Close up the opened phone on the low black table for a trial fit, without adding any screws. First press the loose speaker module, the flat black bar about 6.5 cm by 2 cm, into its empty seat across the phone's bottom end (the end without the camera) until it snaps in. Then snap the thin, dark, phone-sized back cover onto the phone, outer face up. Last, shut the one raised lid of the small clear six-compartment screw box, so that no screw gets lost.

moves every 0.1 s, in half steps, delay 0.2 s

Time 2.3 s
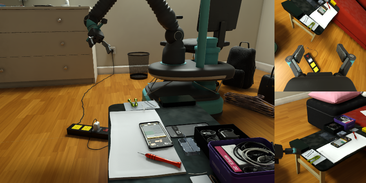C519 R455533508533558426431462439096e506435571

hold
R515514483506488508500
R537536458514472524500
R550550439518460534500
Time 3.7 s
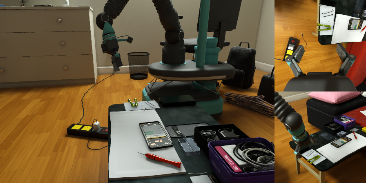C519 R481552475526591469527462412096e517437546

R555510428499448530500
R560508425496448529500
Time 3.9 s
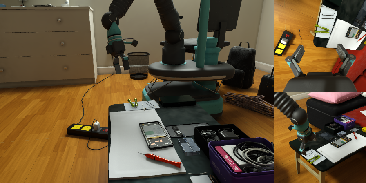C519 R486554468521594473547466418096e521437542

R563506423495448528493
R568506422495448528500
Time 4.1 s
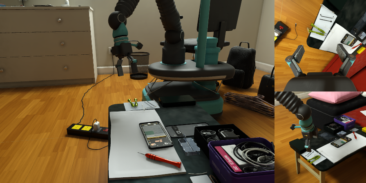C519 R492555460515596476565472430096e525438537

R571504420494448526487
R576502419493448525500
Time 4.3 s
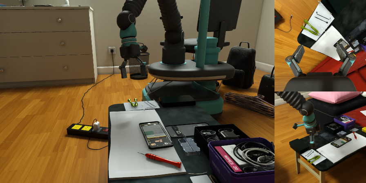C519 R499556452510597477580478444096e529439532

R576500419493450525485
R577498421493452525500
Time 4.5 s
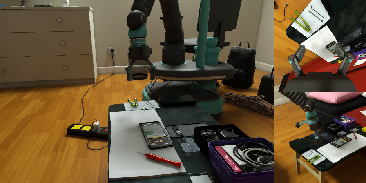C519 R507556443505597477591485461085e534441528

R577500421493454522490
R576500419491456518500
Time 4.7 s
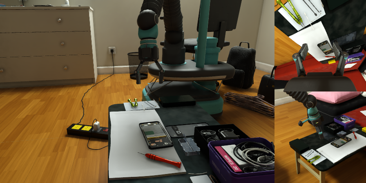C519 R515556435501597475598494479076e538442524

R574500418491460518494
R560502410489468515500
